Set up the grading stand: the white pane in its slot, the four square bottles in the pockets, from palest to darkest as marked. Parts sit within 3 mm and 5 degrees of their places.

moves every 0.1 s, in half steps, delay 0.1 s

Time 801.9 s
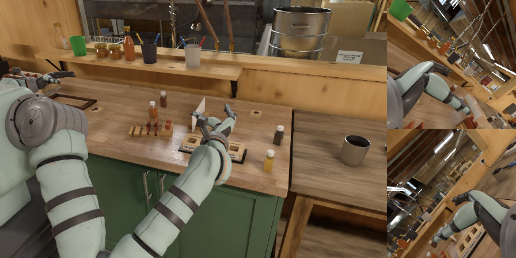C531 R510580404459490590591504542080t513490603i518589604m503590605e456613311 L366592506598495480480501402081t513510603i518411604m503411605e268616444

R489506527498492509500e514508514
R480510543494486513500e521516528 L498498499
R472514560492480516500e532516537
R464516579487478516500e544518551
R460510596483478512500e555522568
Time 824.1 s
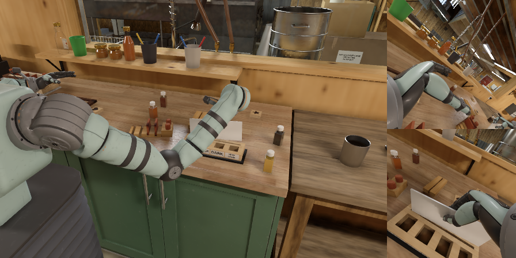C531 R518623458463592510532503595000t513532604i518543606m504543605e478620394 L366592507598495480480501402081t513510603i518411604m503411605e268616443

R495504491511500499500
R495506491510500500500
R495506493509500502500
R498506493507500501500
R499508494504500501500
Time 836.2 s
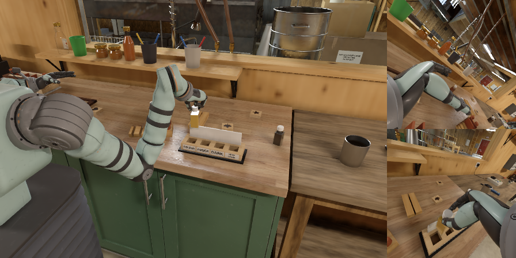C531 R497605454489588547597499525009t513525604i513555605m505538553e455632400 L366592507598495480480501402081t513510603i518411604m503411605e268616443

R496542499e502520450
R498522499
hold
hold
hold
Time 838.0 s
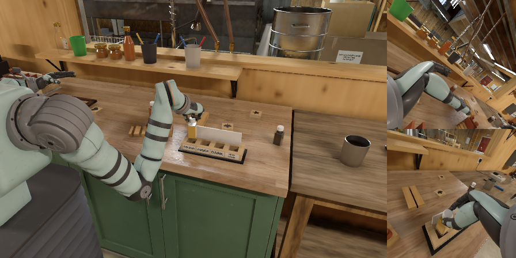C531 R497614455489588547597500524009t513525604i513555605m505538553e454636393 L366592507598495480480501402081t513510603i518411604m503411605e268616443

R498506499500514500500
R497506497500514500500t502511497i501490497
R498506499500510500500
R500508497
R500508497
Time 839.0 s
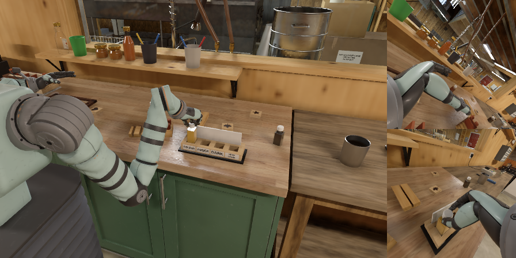C531 R496619455495588548599500511009t513525604i513555605m505538553e452638390 L366592507598495480480501402081t513510603i518411604m503411605e268616443

R500506497
R498506499
R498508499
R500508497
R500504497
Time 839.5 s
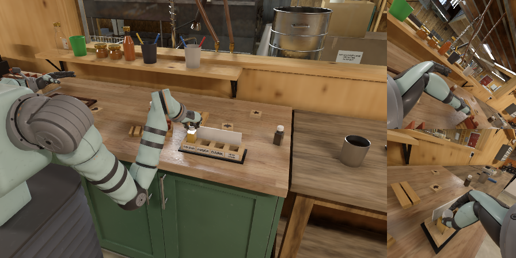C531 R496622455495588548599500511009t513525604i513555605m505538553e452639387 L366592507598495480480501402081t513510603i518411604m503411605e268616443

R501500498
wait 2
Rt501509498i501492498
Rt500503499i500497499
Rt500499500i500501500
Rt500499500i500501500
Rt500498500i500502500
Rt500498500i500502500
R500498497t500498500i500502500
Ri500501500
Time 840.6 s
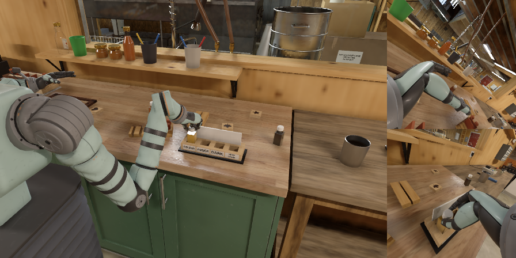C531 R496623455495588548599500511014t513522604i512558605m505538553e452639386 L366592507598495480480501402081t513510603i518411604m503411605e268616443

Rt500497500m500499504
Ri500501500m500500505
Rm500500505
Rm500500505
Rm500500503
R500496497
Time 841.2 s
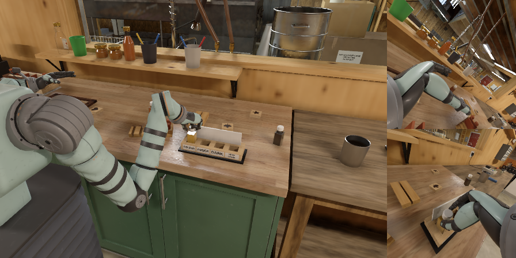C531 R496623455495588548599500511017t513519604i512560605m505537558e452639386 L366592507598495480480501402081t513510603i518411604m503411605e268616443

R500480497m500500502e506494512
R498462499
R497442503500498500500e504482555
R494428508500496500500t500497500i500503500m500500501e515472567
R484430526500488500500t500496500i500504500e514466568
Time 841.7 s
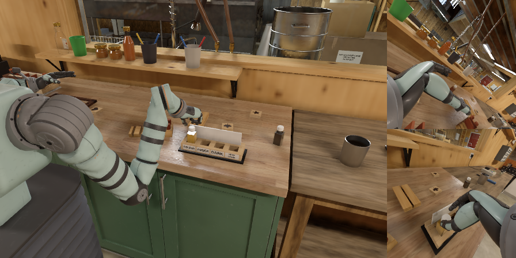C531 R496616455494588548599500512017t513519604i512560605m505537561e452636392 L366592507598495480480501402081t513510603i518411604m503411605e268616443

R473444545500478500500
R464470556500470500500
R459494562500466500500
R458506567502466501500
R458512567502466501500
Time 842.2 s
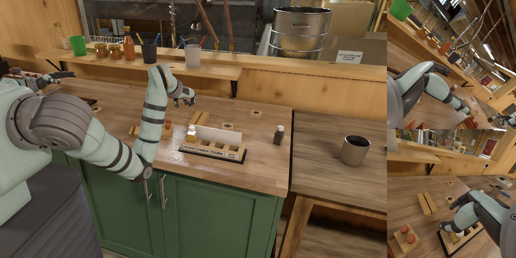C531 R488605468484588545594500533023t513515604i512564605m505537562e454629406 L366592507598495480480501402081t513510603i518411604m503411605e268616443

R458512567503464500500e523490501
R457512568503464500500e522488505
R457512568502464501500
R457512568502464501500
R457512568503466500500
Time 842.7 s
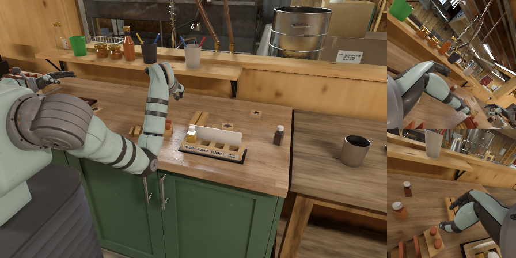C531 R476609488470588537578501563023t513515604i512564605m505537562e459626409 L366592507598495480480501402081t513510603i518411604m503411605e268616443

R458512567503466500500
R461512561502468501500
R467510553503472503500
R476506539503480500500
R484502526503486500500
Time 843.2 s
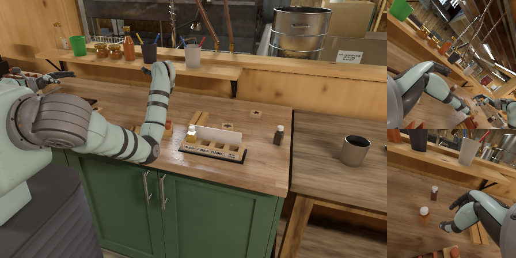C531 R465612506459587526555501584023t513515604i512564605m505537562e459619417 L366592507598495480480501402081t513510603i518411604m503411605e268616443

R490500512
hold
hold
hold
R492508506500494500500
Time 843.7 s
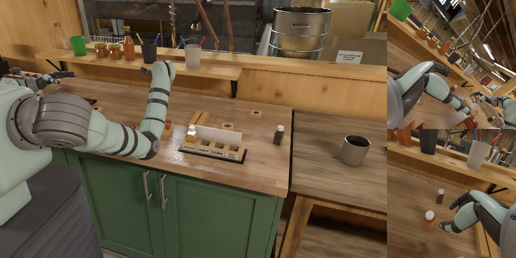C531 R462613510458587524550500587023t513515604i512564605m505537562e459618419 L366592507598495480480501402081t513510603i518411604m503411605e268616443

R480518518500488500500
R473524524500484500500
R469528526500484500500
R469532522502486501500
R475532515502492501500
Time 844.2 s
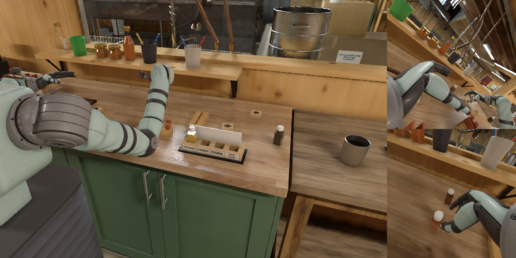C531 R456620516455587518538500592023t513515604i512564605m505537562e457617421 L366592507598495480480501402081t513510603i518411604m503411605e268616443

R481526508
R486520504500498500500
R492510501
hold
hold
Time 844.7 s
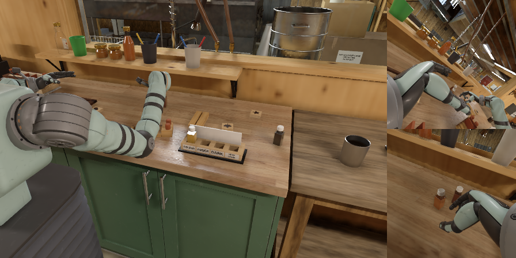C531 R451626518454587517535500594023t513515604i512564605m505537562e454618421 L366592507598495480480501402081t513510603i518411604m503411605e268616443

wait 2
R503478497
R501460498
R499454504500506500500
R496454512502512501500
R492468519502516501500
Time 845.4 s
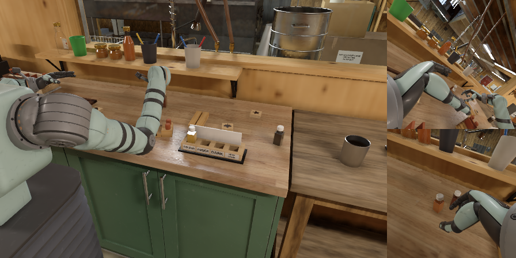C531 R452620519454587518537500593023t513515604i512564605m505537562e455615423 L366592507598495480480501402081t513510603i518411604m503411605e268616443

R491488526500520500500
R492498529502522501500
R492498529503522500500e491486514
R492500529503524500500e499482514
R493500528502524501500e495482516
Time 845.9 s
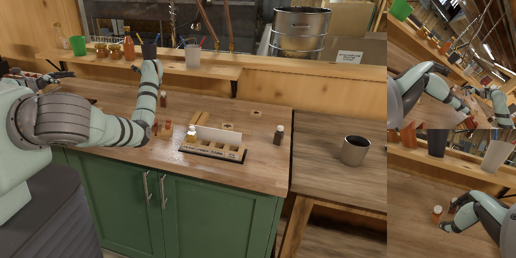C531 R449616527458587527554500584023t513515604i512564605m505537562e452611428 L366592507598495480480501402081t513510603i518411604m503411605e268616443

R490504528502522501500e495482516
R489512527502518501500e496482515
R489524520502512501500e495488509
R490532512
R492530506500502500500
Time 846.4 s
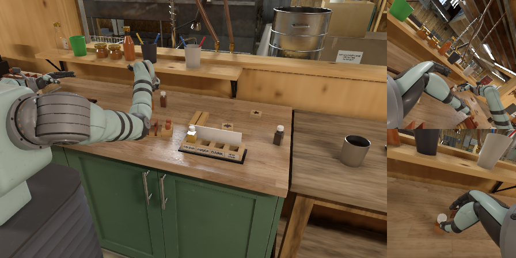C531 R447620535462586535568500573023t513515604i512564605m505537562e451607432 L366592507598495480480501402081t513510603i518411604m503411605e268616443

R495524503
R497512500
hold
hold
hold
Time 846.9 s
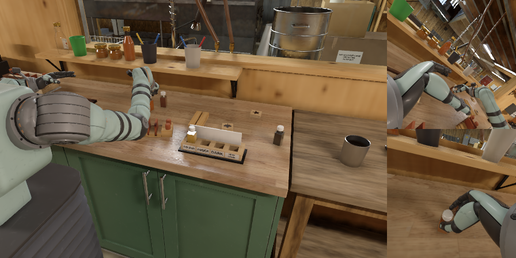C531 R445626537463586535569500572023t513515604i512564605m505537562e449608432 L366592507598495480480501402081t513510603i518411604m503411605e268616443

hold
R501498498
Rt500503500i500498500
Rt500506500i500496500
hold
Rt500505500i500496500
Rt500504500i500496500
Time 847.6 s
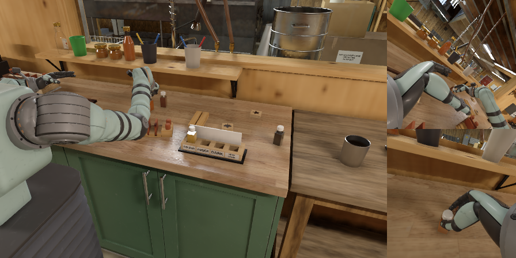C531 R445626537463586535569500572016t513520604i513561605m505537562e449607432 L366592507598495480480501402081t513510603i518411604m503411605e268616443

Rt500503500i500496500
Rt500504500i500496500
Rt500504500i500496500
Rt500499500i500498500
Rt500503499i501497499
Rt500508498i501493498m500500498
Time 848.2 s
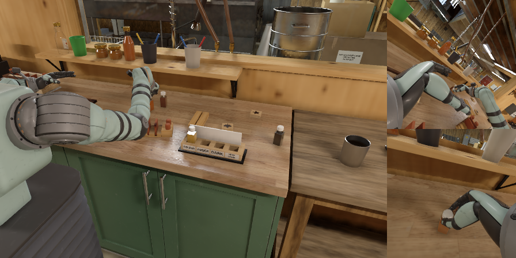C531 R445626537463586535569500572011t513523605i512557605m505537562e449607432 L366592507598495480480501402081t513510603i518411604m503411605e268616443

Rt501512496i502490497m500500497
Rt501511497
Ri501490497m500500497
hold
Rm500500497
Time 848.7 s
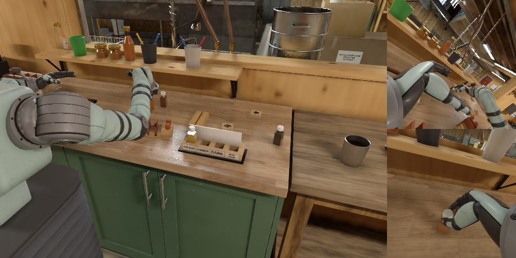C531 R445626537463586535569500572009t513525604i513556605m505537559e449607432 L366592507598495480480501402081t513510603i518411604m503411605e268616443

hold
hold
Rm500500498
R501494496
hold
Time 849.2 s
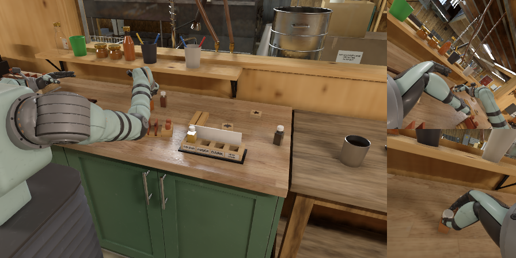C531 R445626537463586535569500572009t513525604i513556605m506537555e449607432 L366592507598495480480501402081t513510603i518411604m503411605e268616443

Ri502490498m500500498
hold
hold
R503480497
R503460497
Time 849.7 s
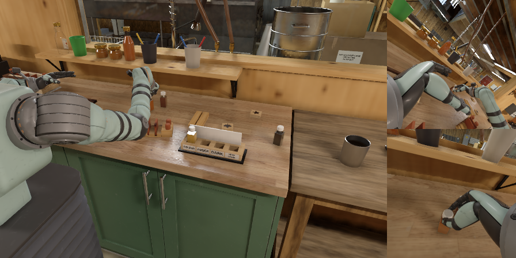C531 R445625537463586535569500572009t513525604i513556605m506537553e449607432 L366592507598495480480501402081t513510603i518411604m503411605e268616443

R501446496
R502434494
R505420491
R512410482501498498500
R527418460500496500500
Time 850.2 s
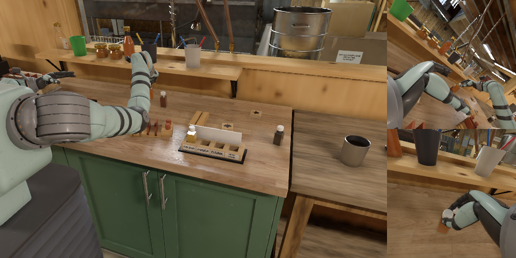C531 R446608536463586535569500573009t513525604i513556605m506537553e449603435 L366592507598495480480501402081t513510603i518411604m503411605e268616443

R545438439500494500500
R559464424500492500500
R565484417500490500500e547532458
R568494413499490502500
R569498412499490502500
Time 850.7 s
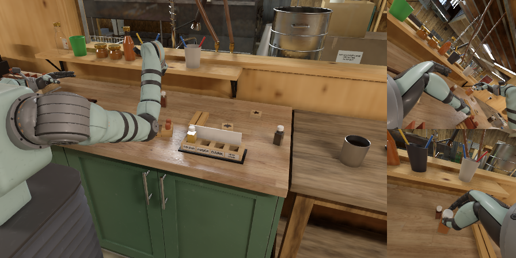C531 R460597518461586534564499577009t513525604i513556605m506537553e458607429 L366592507598495480480501402081t513510603i518411604m503411605e268616443

R568498411498488499500t503510498i501490497m500501500
R566498412497490500500
R566500412499490502500
R566500412499490502500
R566498412497490500500
